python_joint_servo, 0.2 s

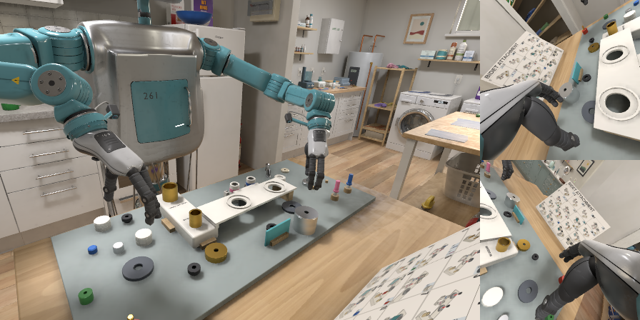R joints 80 70 -83 119 58 -56 42, 479 -282 167, 2 0 -100, 97 26 2, 96, tips 15 -12 123, 24 105 124, 6 106 125. L joints 66 38 -64 77 78 -56 -19, 584 187 110, 1 0 -100, -65 76 -1, 72, tips 15 -3 124, 24 -90 126, 7 -90 125. Torso joints 373. Base. Camera 898 -439 436, -63 67 -39, 71 70 5
right.servo_j([1.389, 1.225, -1.448, 2.078, 1.005, -0.973, 0.736])
right.gripper.move(0.096)
right.move_thumb(0.015, -0.012, 0.123)
right.move_index(0.024, 0.105, 0.124)
right.move_middle(0.006, 0.106, 0.125)
left.servo_j([1.160, 0.667, -1.114, 1.344, 1.367, -0.983, -0.335])
left.gripper.move(0.072)
left.move_thumb(0.015, -0.003, 0.124)
left.move_index(0.024, -0.090, 0.126)
left.move_middle(0.007, -0.090, 0.125)
torso.move(0.373)
base.move(0.000, 0.000, 0.000)

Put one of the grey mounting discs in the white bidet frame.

right.move_index(0.023, 0.106, 0.124)
left.servo_j([1.161, 0.635, -1.103, 1.309, 1.459, -1.029, -0.523])
left.move_index(0.024, -0.091, 0.126)
left.move_middle(0.007, -0.091, 0.125)
